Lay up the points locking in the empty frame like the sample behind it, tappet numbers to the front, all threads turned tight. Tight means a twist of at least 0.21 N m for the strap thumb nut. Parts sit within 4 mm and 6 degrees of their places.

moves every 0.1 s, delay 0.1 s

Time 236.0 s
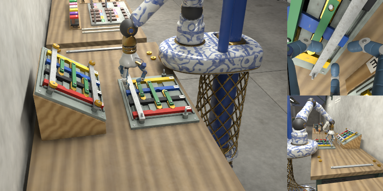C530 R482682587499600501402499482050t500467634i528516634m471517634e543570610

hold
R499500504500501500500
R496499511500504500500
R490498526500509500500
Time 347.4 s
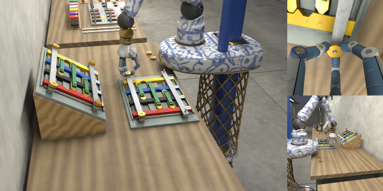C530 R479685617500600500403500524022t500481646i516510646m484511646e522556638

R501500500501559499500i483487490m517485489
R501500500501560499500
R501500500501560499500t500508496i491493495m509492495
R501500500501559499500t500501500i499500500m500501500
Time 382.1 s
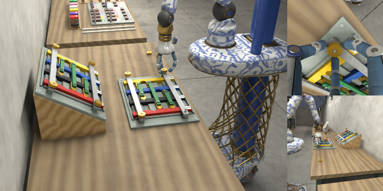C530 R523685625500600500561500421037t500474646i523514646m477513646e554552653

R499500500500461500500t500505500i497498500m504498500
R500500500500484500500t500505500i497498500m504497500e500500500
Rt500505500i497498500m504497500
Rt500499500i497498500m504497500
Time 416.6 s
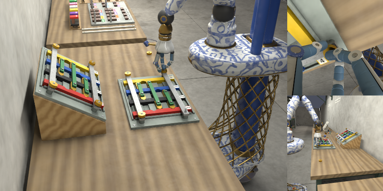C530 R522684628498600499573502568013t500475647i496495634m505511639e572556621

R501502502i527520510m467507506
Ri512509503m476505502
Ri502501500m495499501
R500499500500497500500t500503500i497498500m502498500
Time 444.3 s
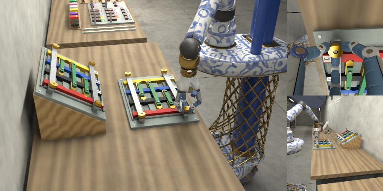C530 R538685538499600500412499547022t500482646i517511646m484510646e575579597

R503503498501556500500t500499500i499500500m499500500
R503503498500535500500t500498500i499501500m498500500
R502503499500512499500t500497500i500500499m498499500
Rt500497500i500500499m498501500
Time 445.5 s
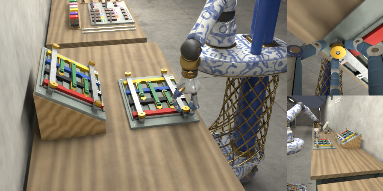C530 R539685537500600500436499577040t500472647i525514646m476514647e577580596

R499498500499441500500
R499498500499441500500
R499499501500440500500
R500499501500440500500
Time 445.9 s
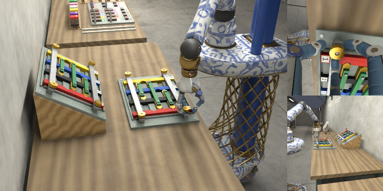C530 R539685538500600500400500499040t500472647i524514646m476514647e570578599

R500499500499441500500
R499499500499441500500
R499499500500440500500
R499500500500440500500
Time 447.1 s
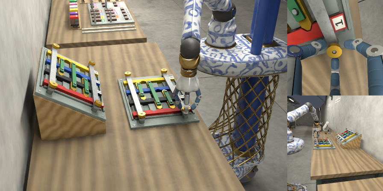C530 R539685537500600500585500448040t500472647i524514646m476514647e552581607

R500500501499440500500t500505500i496498500m504498500
R500501500500440500500
R500501499500454500500t500505500i496498500m504498500
R500500500500478500500t500505500i496498500m504497500
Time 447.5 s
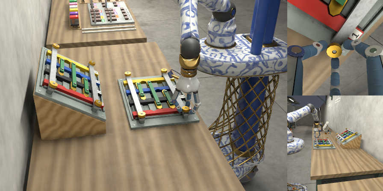C530 R539685537500600501591500542032t500477647i521512646m479512647e546585609

Rt500505500i496498500m504497500
Rt500501500i496498500m505497500
Ri501500500m505498500
R500500500500513500500t500506498i496497498m505498498
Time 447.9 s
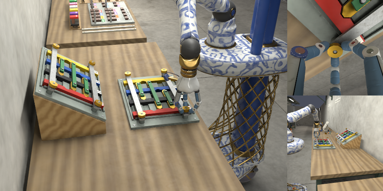C530 R539685537500600501586500552026t500479647i518511647m482510647e545585610

R500500500499537500500t500513495i488493494m511494494
R500500501500554500500t500515494i485492493m513491492
R500500501500559500500t500514494i484491492m513490492
R501499501500560500500t500516492i484490491m515489490
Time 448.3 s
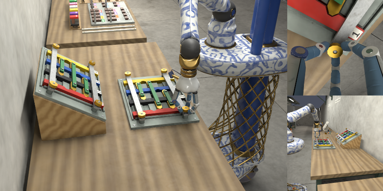C530 R539685537500600500600500496023t500480647i517510646m484510647e550582608

R501499501500560499500t500517492i483489490m517488489
R501499501500560499500t500518491i483488490m519487488
R501499501501560500500
R501499501501560499500
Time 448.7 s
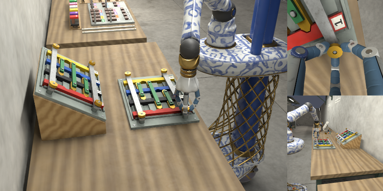C530 R539685538499600500559500419022t500481647i516511646m484510646e556580605

R501499501500559499500
R501499501500559500500
R502499501501560500500e519497492
R502499501501560499500
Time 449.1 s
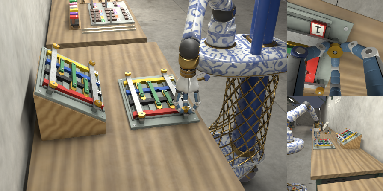C530 R538685538499600500474500403022t500481647i516511646m484510646e563578602

R502499501500560499500
R502499501500560500500t500517492i484486489m518486488
R502499500501559500500
R502499500501559499500
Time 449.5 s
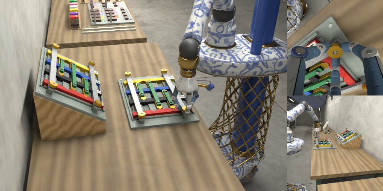C530 R538685538499600500408499460022t500481647i516511646m484510646e569578600

R502499500500560499500
R502499500500560500500
R501499500501559500500
R501499500501559500500t500509496i491493495m509492495
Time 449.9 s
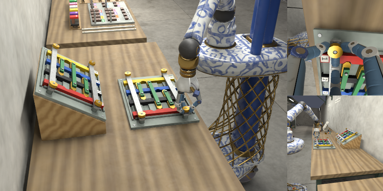C530 R538685538500600500407500537022t500481647i516511646m484510646e574579598

R501499500501560500500t500501500i499500500m500500501
R501499500500533500500t500499500i500501500m499500500
R501499500500485500500t500499500i501501500m499501500
R500499500499452500500t500498499i501501499m498500499
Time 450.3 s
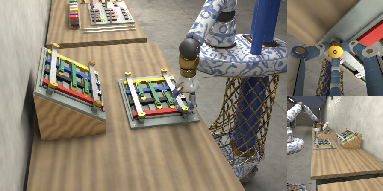C530 R538685538499600500452500588026t500479647i518512647m483511647e578580596

R500499500499442500500t500497499i502500499m498501499
R500500500499440500500t500493500i506501500m494503500
R500500500500440501500
R500499500500440501500t500497500
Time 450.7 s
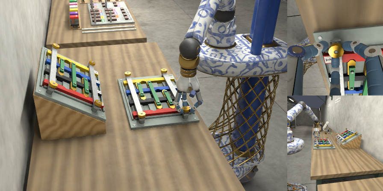C530 R538685538500600500402500521035t500474647i522513646m479513646e572578598

R501499500499441500500i501500500m498501500
R500499500499441500500
R499499500500440500500m499500500
R500500500500440500500
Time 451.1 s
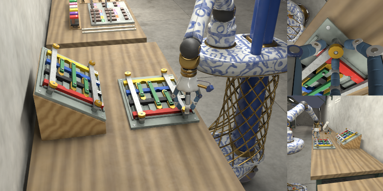C530 R539685538499600500416499446039t500472647i524514646m477514646e567578601

R500500500500441500500
R500500500500441500500
R500500500500440500500
R500500500500440500500
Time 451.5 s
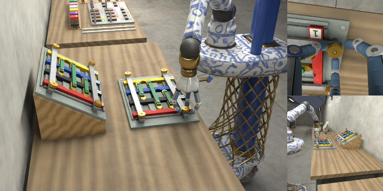C530 R539685538500600500490500401040t500472647i524514646m476514646e560579603

R500500500499441500500
R500500500499441500500
R500500501500441500500
R500500500500441501500
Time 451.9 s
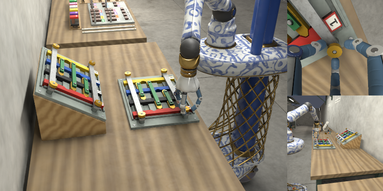C530 R539685538500600500571500430040t500472647i524514646m476514646e554581606

R500500500500440501500
R500500500500440500500t500505500i496498500m504497500
R500501500500441500500
R500501500500454500500t500505500i496498500m504497500
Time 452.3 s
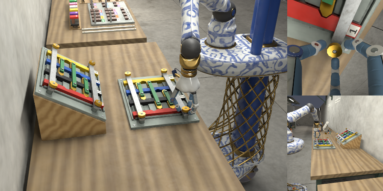C530 R539685537500600500597500523035t500475647i523513646m478513647e547585609

R501500500500477500500t500505500i496498500m504498500
Rt500505500i496498500m504498500
Rt500501500i496498500m504498500
R500500501t500499500i501500500m504498500
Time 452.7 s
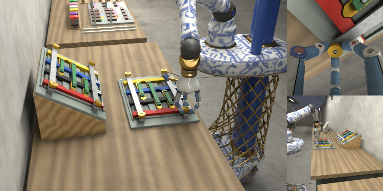C530 R539685537499600500585500552026t500479647i519511647m482510647e545585610

R500500501500514500500t500505498i496497498m504498498
R500500501500538500500t500512495i488493494m511494494
R500500501500554500500t500515494i485492493m513491492
R500499501500559499500t500515493i485491492m515490491
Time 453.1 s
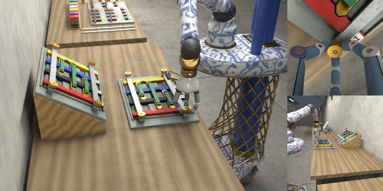C530 R539686537499600500598501518023t500480647i517510646m484510646e548583608

R500499501500560499500t500516492i484490491m517489490
R500499501500560500500t500518492i483489490m518488489
R501499501500560500500t500517492i483488490m518487488
R501499501500559499500
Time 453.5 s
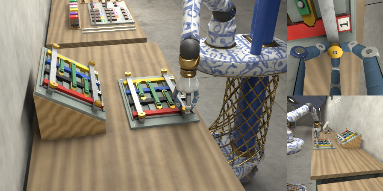C530 R539686537500600500582500443022t500481646i516511646m484510646e553581607

R501499501501559499500
R501499501501560499500
R501499501500560500500
R502499501500560500500e519496492
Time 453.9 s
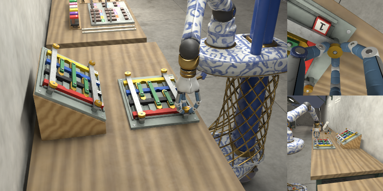C530 R538686538500600500496500400022t500481646i516511646m484510646e560579603

R502499501501560499500
R502499501501560499500i484486490m518486488
R502499501500559499500
R502499501500559500500
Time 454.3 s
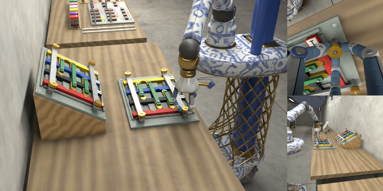C530 R538685538500600500419500441022t500481646i516511646m484511646e567578600

R502499501501560500500
R502499500501560499500
R501499500501559499500m517485489
R501499500501559500500
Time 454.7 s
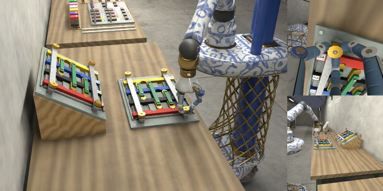C530 R538685538500600500403500526022t500481646i517510646m484511646e573579597

R501499500501560500500t500509496i491493495m509492495
R501499501500560500500t500501500i499500500m500501500
R501499500500533500500t500499500i501501500m499501500
R501499500500485500500t500499500i501501500m499501500
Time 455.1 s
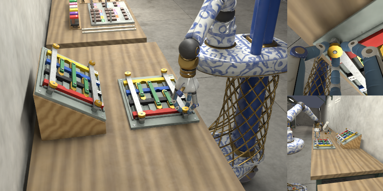C530 R538685538500600499456500590025t500479647i518510646m484511646e579580595

R500499500500452500500t500498499i501501499m498500499
R500499500499441501500i502500500m498501500
R500499500499440501500t500494499i505501499m494502500
R500499501500441500500t500495500i505502500
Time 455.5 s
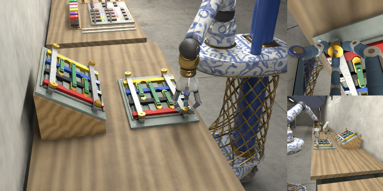C530 R538685538499600500409500542030t500477646i520512646m482512646e573578598

R500499500500441500500i503502500m495501500
R500500499499440500500m497501501
R500500500499440500500
R500499500499441500500
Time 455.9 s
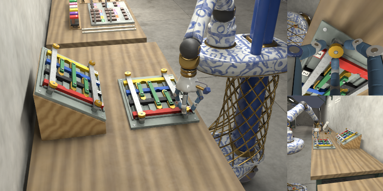C530 R538685538500600500410500455039t500473646i524514646m476514646e567578601

R500499500500441500500
R500500500500440501500
R500500500499440500500
R500500500500441500500
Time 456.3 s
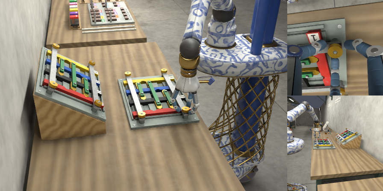C530 R539685538499600500479500402039t500473646i524514646m476514647e560579604

R500500500500441500500
R501500500500441500500
R500500501499440500500
R500500501499440500500
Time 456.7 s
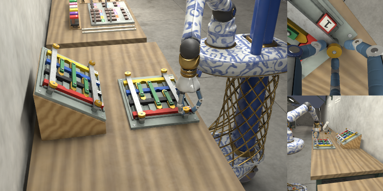C530 R539685538500600500563500422040t500473646i524514646m476514647e554581606

R500501500500441501500t500504501i497498501m505497500
R500501499500441501500
R500500500499454500500t500505500i496497500m505497500
R500500501499478500500t500506500i495497500m505497500
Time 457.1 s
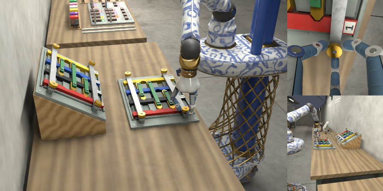C530 R539686537500600500600500498033t500476647i522513647m479512647e548583609

R500500500500494500500t500506500i495497500m505497500
Rt500501500i495497500m505497500
Rt500503499i498499499m502499499
R501500500500514500500t500510496i491495495m509494495
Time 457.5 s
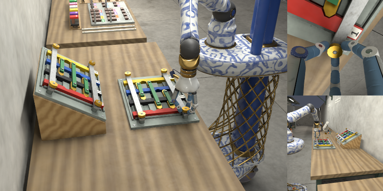C530 R539686538500600500600500510026t500478648i518510648m483510648e548584609

R500500500500538500500t500516493i484491491m517490490
R500499500500554500500t500519491i479489488m521487487
R501499500500559499500
R501499500500559499500
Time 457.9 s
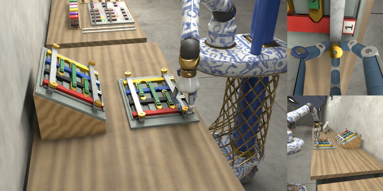C530 R539686538500600500593500463023t500480647i517509646m484510647e551582607

R501499500501560500500i479491489
R501499500501560500500
R501499500500560499500
R501499500500559499500
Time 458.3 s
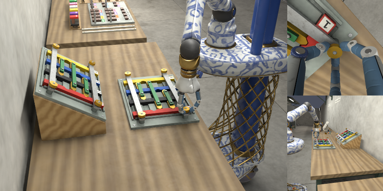C530 R539686538499600500518500402022t500480647i517509646m484510647e559579604

R501499500501559499500e518497492
R501499501501560500500
R501499501501560500500m520486488
R501499501500560499500
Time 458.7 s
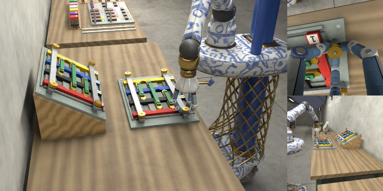C530 R538686538500600500434500425022t500481647i517510646m484511647e566578601

R501499501500559499500
R501499501501559500500
R501499501501560500500
R501499501501560499500t500516492i479490488m519484487
